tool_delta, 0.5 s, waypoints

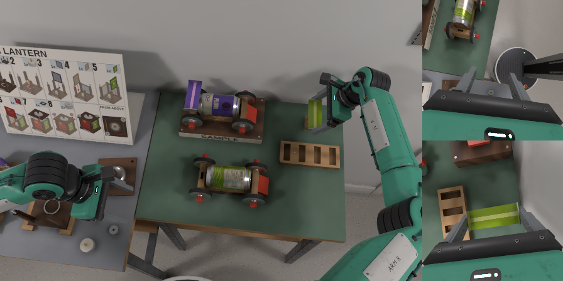R 272 979 532, -46 88 6, 11 -1 99, 99. L -236 817 220, 48 88 -4, -9 0 -100, 66. Camera 1046, -4 91 42, 100 4 0

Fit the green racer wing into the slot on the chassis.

R526487473500500500490 L500500500
